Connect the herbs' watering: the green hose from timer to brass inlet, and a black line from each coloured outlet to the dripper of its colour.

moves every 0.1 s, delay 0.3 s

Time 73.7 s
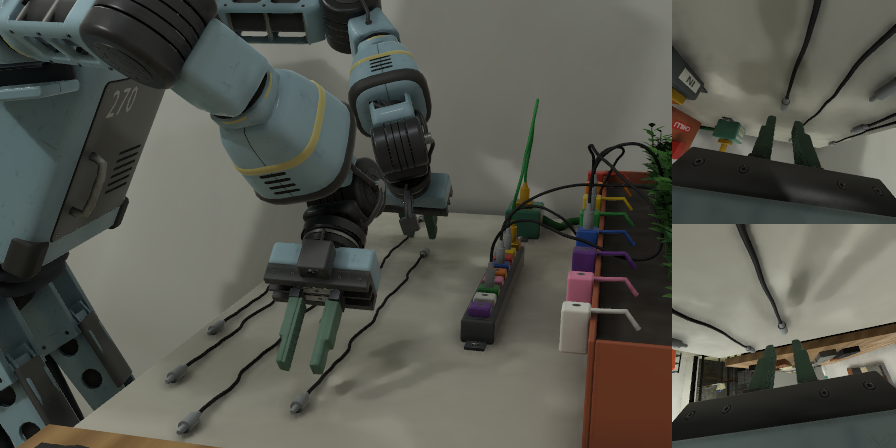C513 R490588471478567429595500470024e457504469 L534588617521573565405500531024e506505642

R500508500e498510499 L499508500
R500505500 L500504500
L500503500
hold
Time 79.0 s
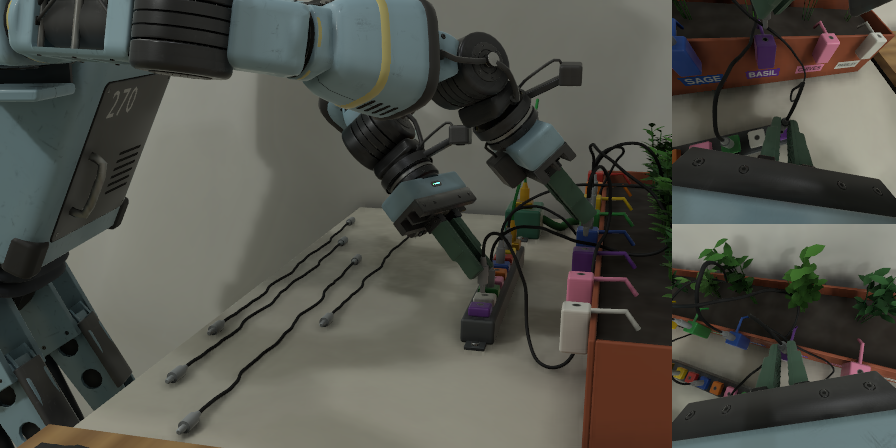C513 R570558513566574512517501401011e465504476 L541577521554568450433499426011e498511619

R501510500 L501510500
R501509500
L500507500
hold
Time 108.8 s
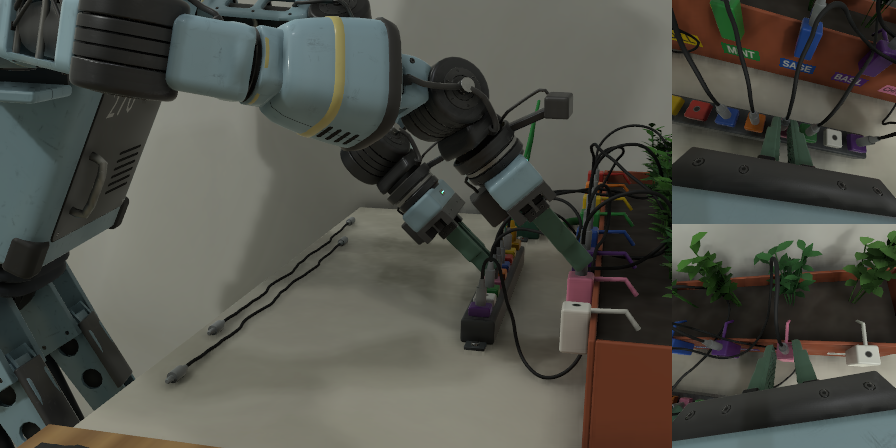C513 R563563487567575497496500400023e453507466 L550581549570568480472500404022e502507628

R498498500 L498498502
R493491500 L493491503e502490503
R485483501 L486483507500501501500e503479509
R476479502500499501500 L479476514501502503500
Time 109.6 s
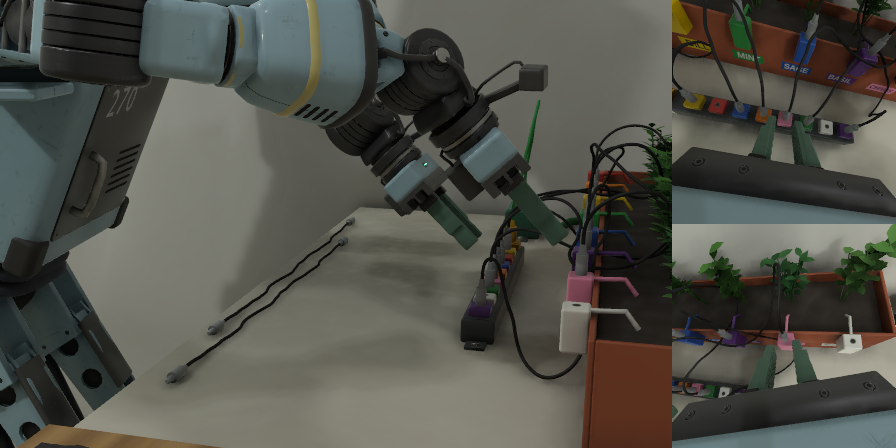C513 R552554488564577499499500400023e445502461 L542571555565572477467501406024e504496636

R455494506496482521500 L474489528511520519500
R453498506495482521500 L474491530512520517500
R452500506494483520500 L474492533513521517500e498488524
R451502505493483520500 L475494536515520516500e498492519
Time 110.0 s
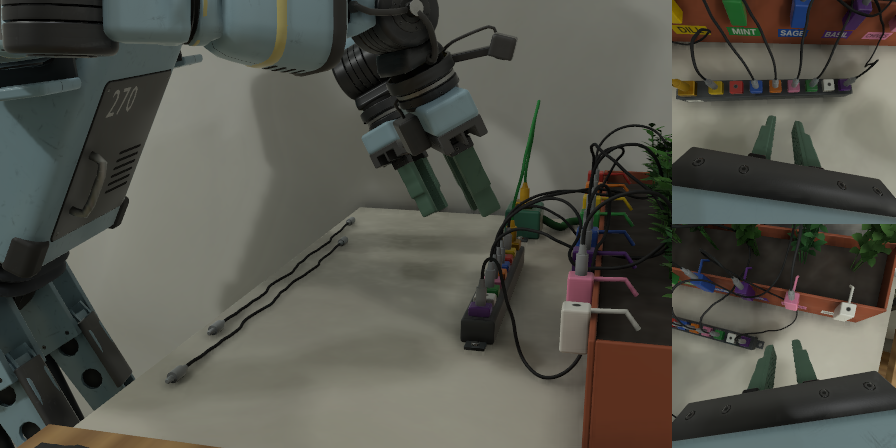C513 R533549490538592508523499403023e440497459 L530565567536590475441501419024e506486652

R450504504491483520500 L476495537517520514500
R450507503490483519500 L477499538518520513500
R450510502489483518500 L478500540518520512500
R451511501488483517500e500499500 L479500540519520511500
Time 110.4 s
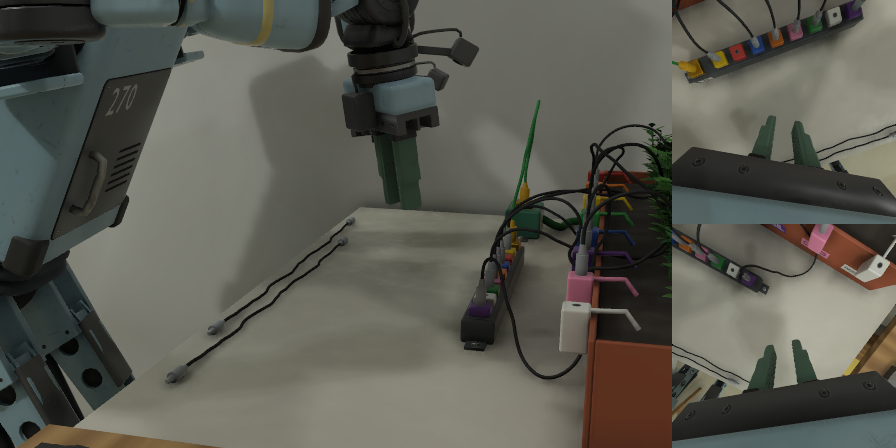C513 R512549493508600503547499412023e438494458 L519561582509599489419501441024e505482661

R453513501487483517500e502498501 L481503540520520509500e500497497
R455514500486483516500e505500502 L483505540521521508500e498494493
R458515499485483514500 L485505538521520506500
R459519499484483514500 L486509538521520504500
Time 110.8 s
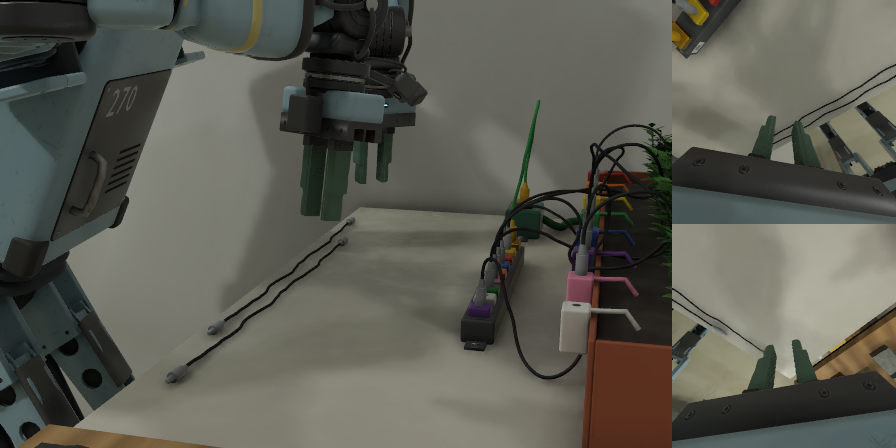C513 R490554494484597485568500427023e437494457 L510562600495598517405501468024e505481663

R463520498483484513500 L489511536521520502500
R467521498482484511500e521501510 L491512534521520500500
R470525497482484509500e526501514 L492516532521519499500
R472529496483484508500e528511516 L494520530521519497500
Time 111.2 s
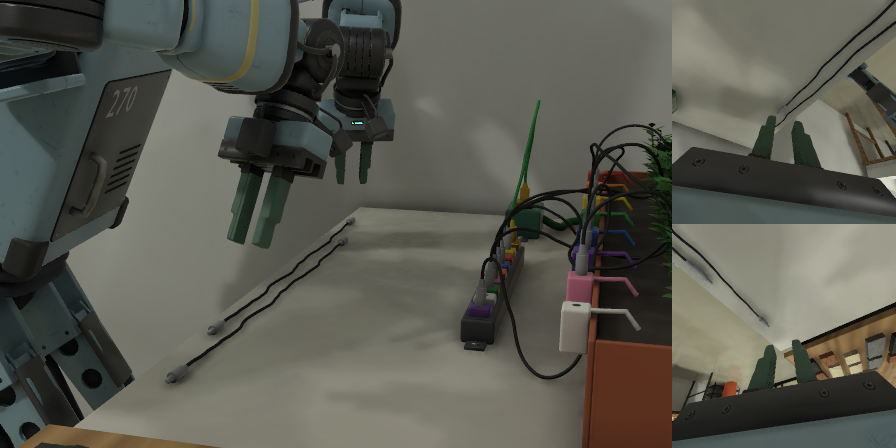C513 R473562493473586456585500447023e441497459 L505565617500588548400500499024e505480659

R476533496487488506500 L496526526517516497500
R483535497494494503500 L496532521510509498500e503520485
R489531498498498501500 L497531516504504499500e502519490
R494523498 L499524509e502516496
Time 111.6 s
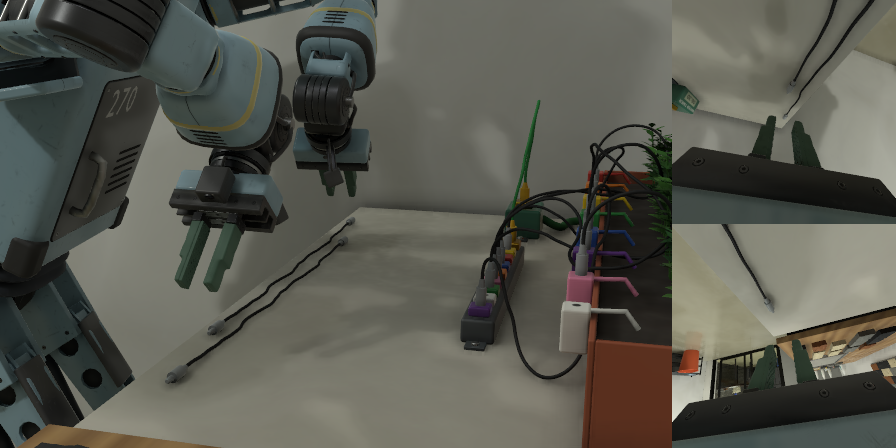C513 R460575492476568431595500467023e452501465 L502575630519570569404500526024e505485649

R498513499 L500515503e502513500
R500506500 Le502510505
R500502500 L500502500500500500500
Le501507505
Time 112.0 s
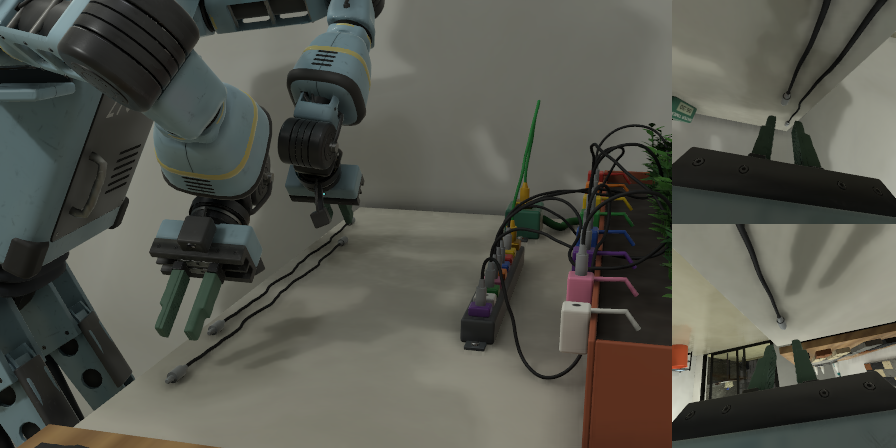C513 R457585491477567429595500469023e454507466 L501585634522567571405500530024e506493646

hold
hold
hold
R500508497 L503507503500500500495
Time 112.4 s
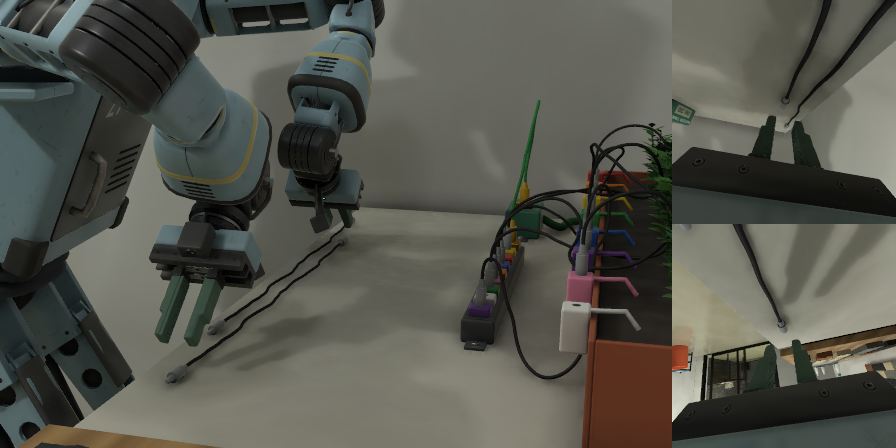C513 R457585491477567429595500469023e454507467 L501586634522567571405500530024e507495648

R501515494500499501500 L505515506
R501516495 L503517505
R500514499 L501514501
R500511500 L500511500
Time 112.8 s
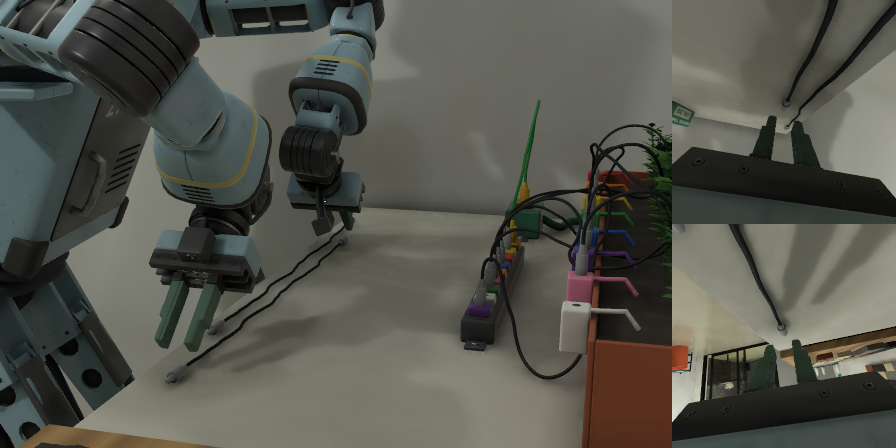C513 R457589489477567429595500470023e453509467 L502589636522567571405500530019e507497649

R500508500 L500509500
R500505500
hold
hold
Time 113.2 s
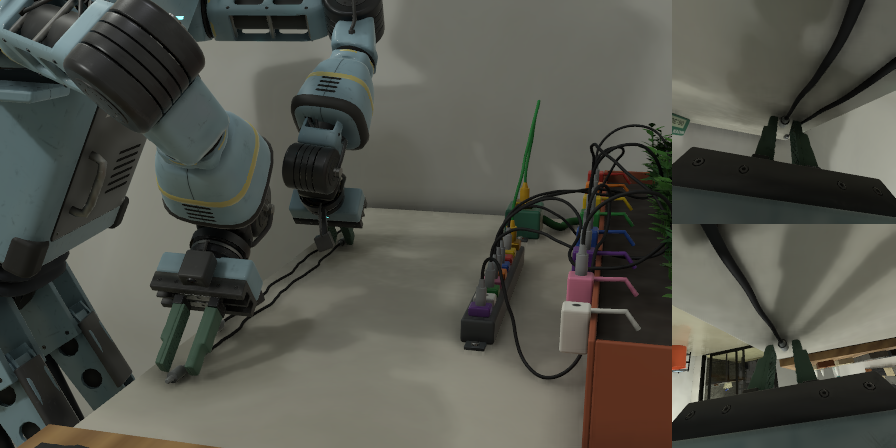C513 R457594489477567429595501470023e454512468 L502594636522567571404500530018e507501648

R500502500501500500476 L500503500499500500481
hold
hold
L501503500
R499498501 L501498499
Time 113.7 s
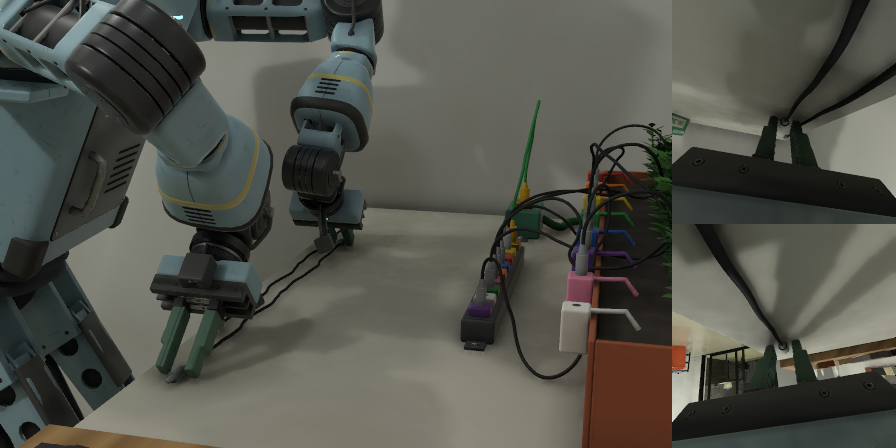C513 R458594489478567429595500470011e454512468 L502594636522566571404500530011e507502648

R500492502 L501490497
R504482504 L501476495
R506472506 L500463494
R510464508e503479501 L501453494
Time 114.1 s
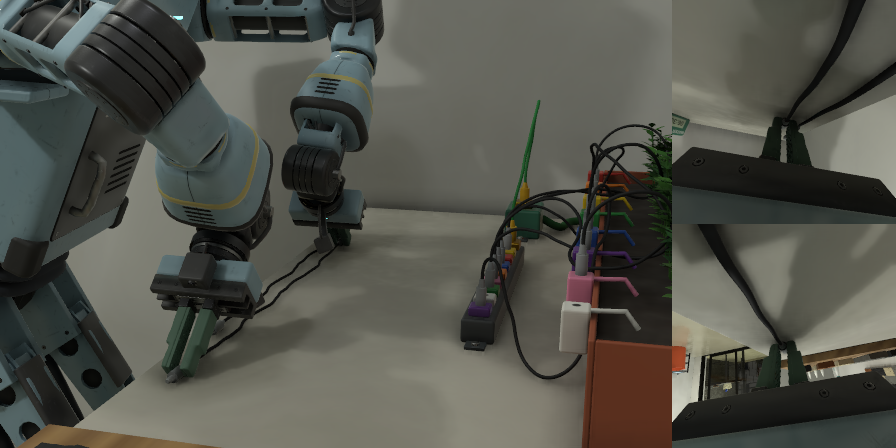C513 R457593489477567429595501470011e454511467 L502593636522567571404500530009e507500648

R516459510e505475502 L503446495499498501500
R523457511501502500500e507471506 L507443499496494502500
R529457512503504499500e507464508 L511444503492490502500
R536459513506506497500e505465509 L515448507488485502500
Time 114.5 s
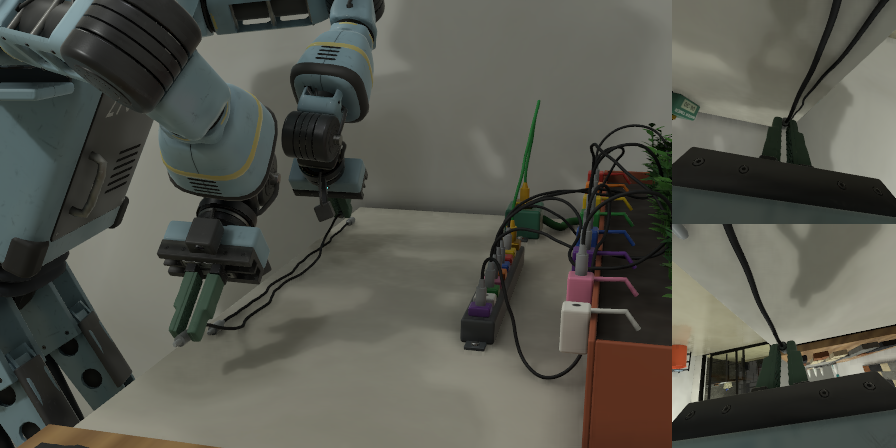C513 R461580492477567429595500470011e455503467 L503576633522567570404500530008e506486653

R542464514509508496500e504465510 L519453510484481502500
R547469514511510496500e505472510 L524460513483480501500
R551472515512511494500e507483512 L529464514483480500500
R553478515512511493500e509491511 L535470513483479498500
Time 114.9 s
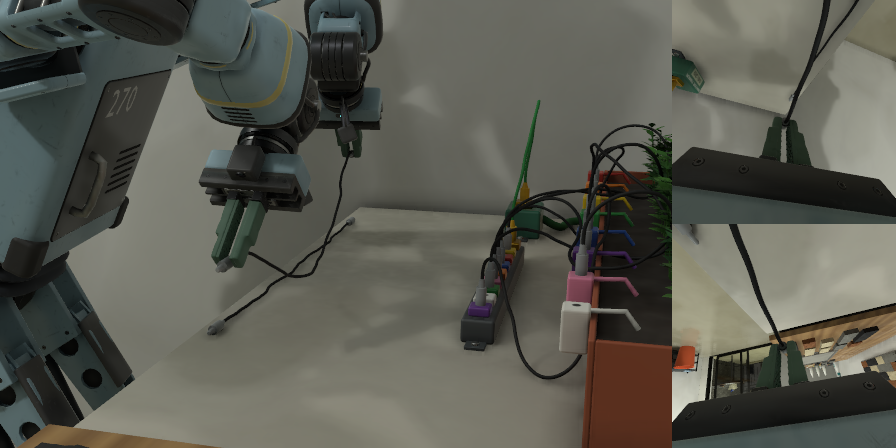C513 R475562498475573436593500463011e457487471 L508551635508578562401500512008e500471672

R556481514512511492500e513495514 L541474512482479496500
R557485515512512492500e516498517 L546480510482479495500
R557487516512512491500e518500519 L551482508483478493500
R556489516512512490500e519502520 L555485505483478492500
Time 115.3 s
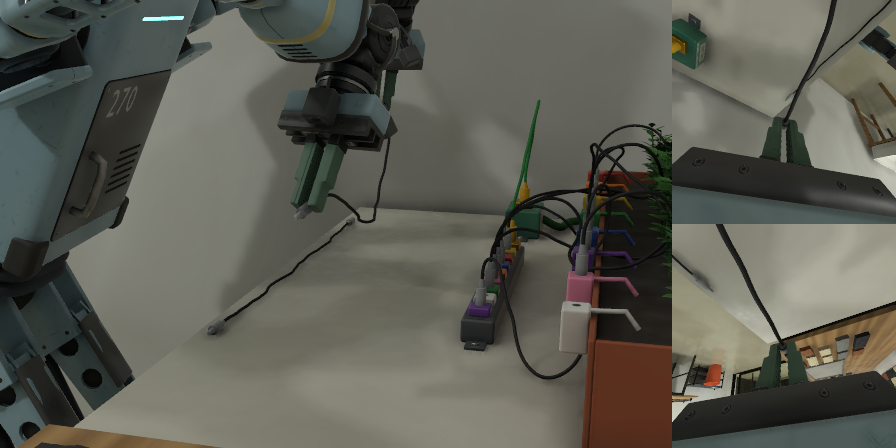C513 R498550504472585455585500448011e462482477 L522536641492592539402500480008e494469690

R554491516511512490500e518505521 L557488502483478490500e501506502
R551494518511513489500e517507521 L559492500484477488500
R547495519510513488500e514504520 L559495499486477486500
R543498520509513487500e512509516 L556498498487477485500
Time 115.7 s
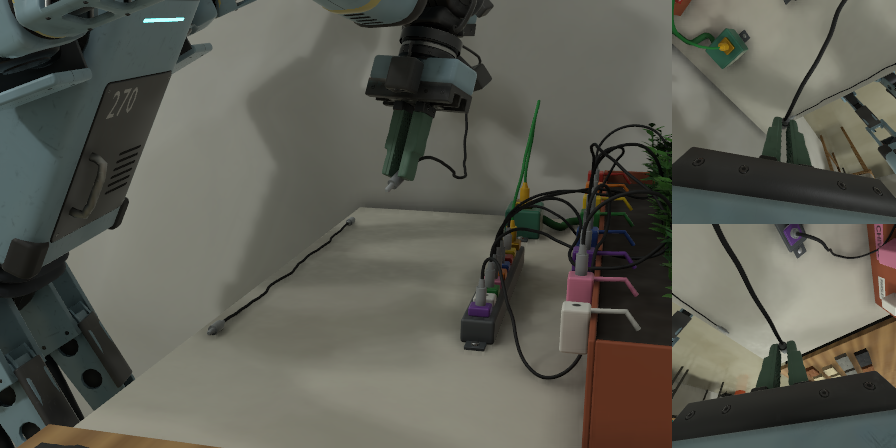C513 R523544511478595477574501433011e470483486 L545528644494599509414499449008e494472693

R539499521509513487500 L553498497487477484500
R535501522509513487500 L548500497489477483500
R533501523508513487500 L542501498491477482500
R529503524507513487500 L535502498492477481500
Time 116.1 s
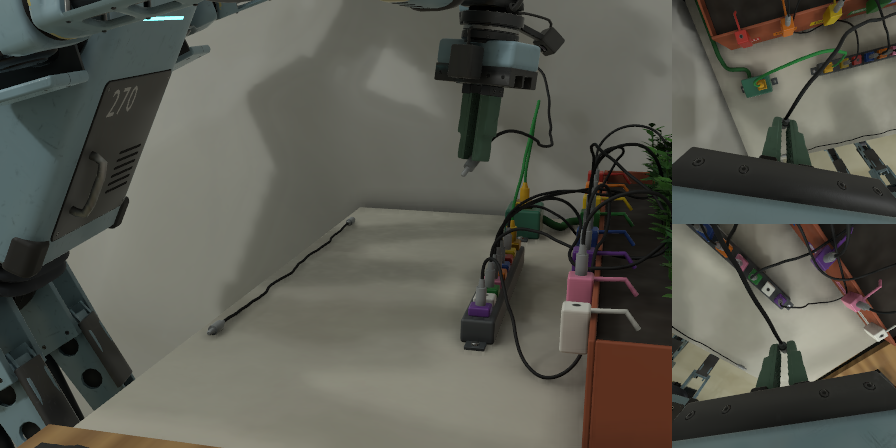C513 R543541520493600495560500420011e476486494 L570526644514598488438500422008e497476690

R526504526506513486500 L530503499493477481500
R524505530506514484500 L525506500495478481500e497494501
R523507536506515483500e501500503 L521509501497479481500e500494498
R521510541506516481500 L516514500499484486500e502500494
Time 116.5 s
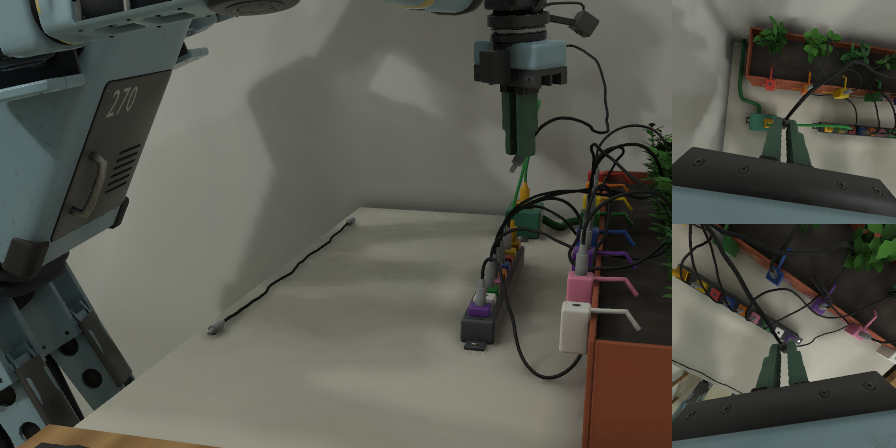C513 R557542530513599506543500410011e478489498 L588526643545588486469500405008e497478691

R518513546505517479500 L513520500499493493500e507508492
R513519549503517479500 L511526501500498498500e508514493
R507523549502517480500 L510532501e509520495
R499527547501514483500 L511533501
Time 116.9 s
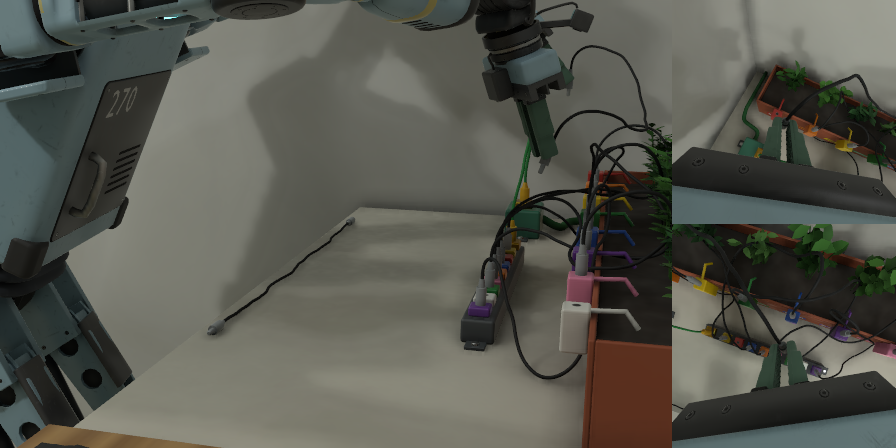C513 R567545547541591508520499402011e480489502 L597530644566575497495500400008e498478689

R490535542501508489500 L512535502
R485538535501504495500 L514530501
R482541524 L514527500
R482535516 L513518500
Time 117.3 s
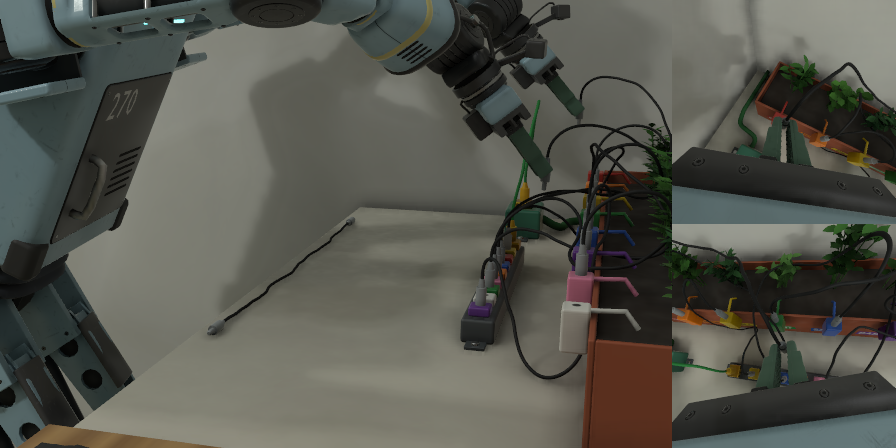C513 R569556568565576498498499400011e485493514 L602544645567575498496500400008e502487686

R485525509500500500500e501511507 L509511500
R490515504 L505506500
R496507501 L503502500
R498506500
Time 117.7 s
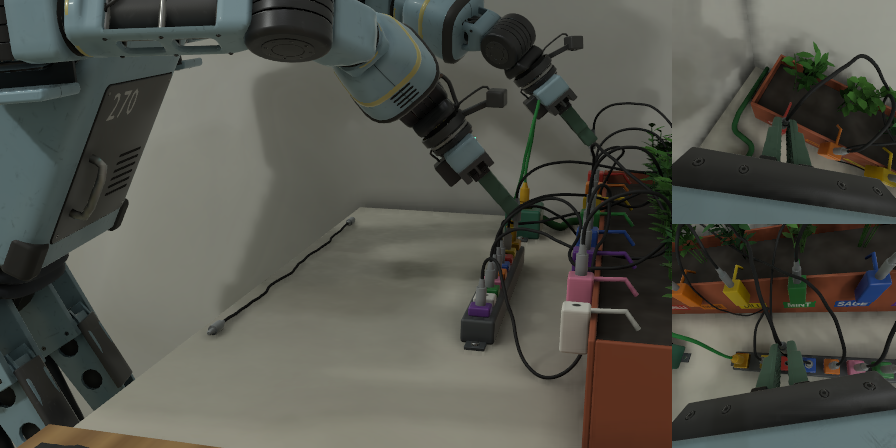C513 R561572578567575498496500400011e487501519 L608555645566575497496500400008e505495680

hold
hold
hold
R500505500 L501504500
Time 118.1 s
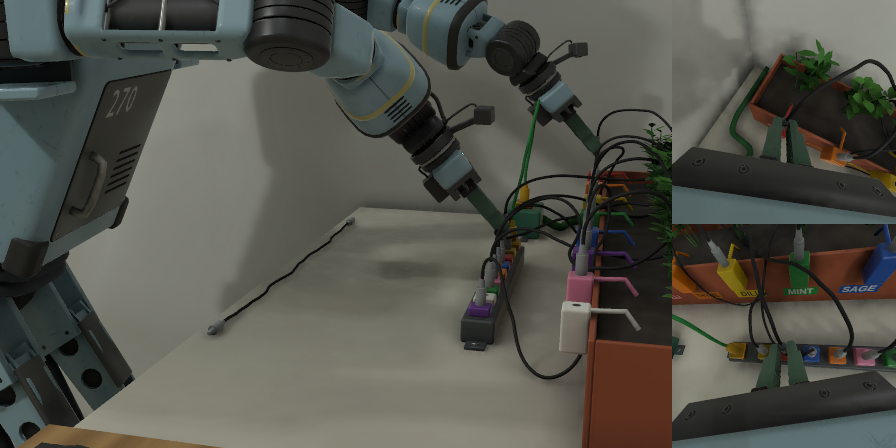C513 R560575579567575497496500400011e487502520 L609556645567575497496500400008e505495679

R501510500 L502509499
R501512500 L501511499
R500511500 L501510500
R500511501 L500510500
R500511501 L500510499
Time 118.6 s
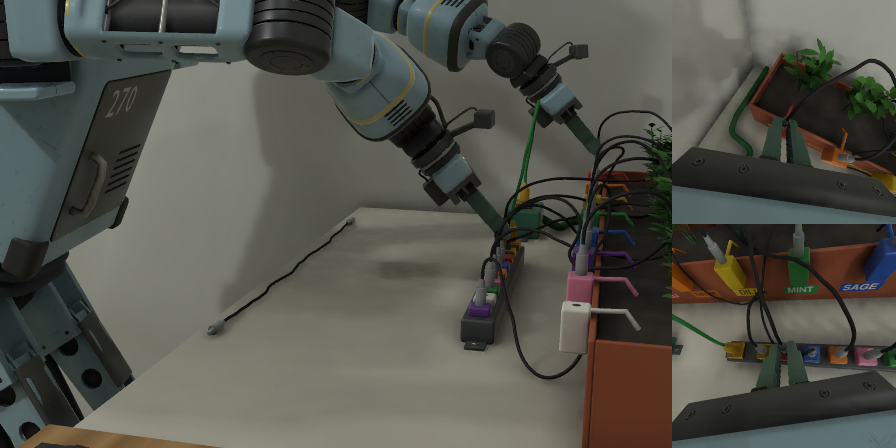C513 R560577579567574497496500400011e487505520 L609558645567575497496500400008e505497678

R501508500 L501509500
R501506500
hold
hold
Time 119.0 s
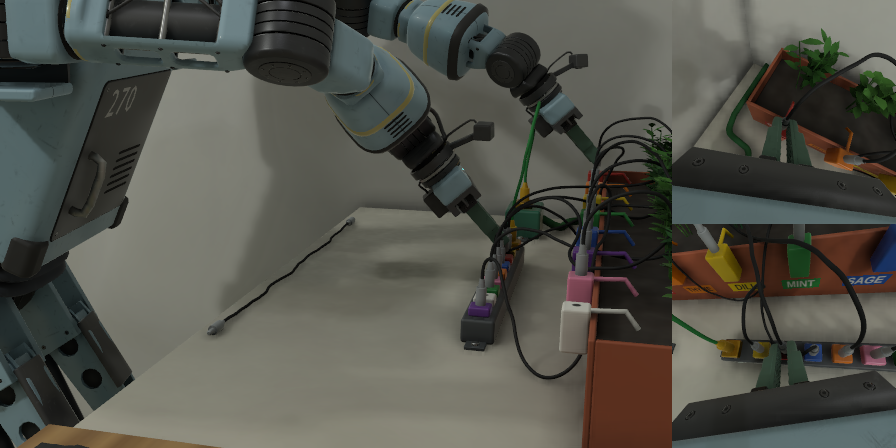C513 R560581579567574497496500400011e487507521 L609561645567574497496500400008e505499678

R501510500500508501500 L500512500500508501500
R501515500500516501500e502511521 L500516500500516501500
R501517500500518501500e502512525 L501518500500519502500
R501520500501515502500 L501519500501516502500
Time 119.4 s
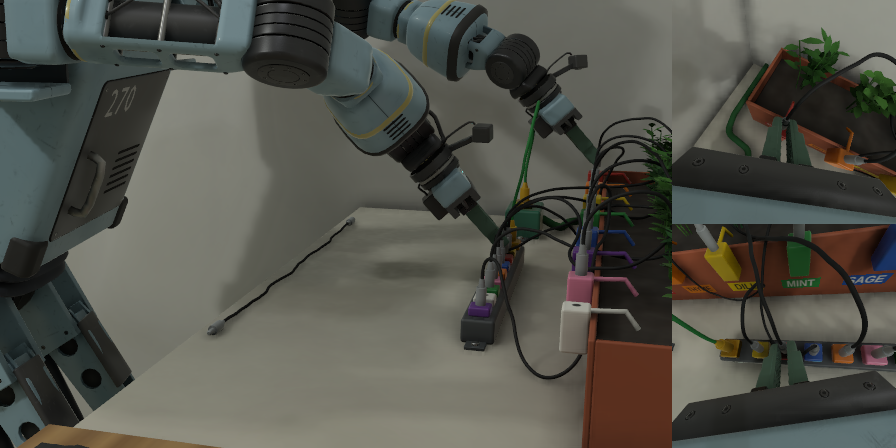C513 R560581579567574494491500400011e487508523 L609561645568574494492500400008e505500679

R501520500501503503500 L501520500501503502500
R501519500501489504500 L501521500501489503500
R500515500501482505500 L501521500502483505500
R500511500500483505500 L501521500501484505500
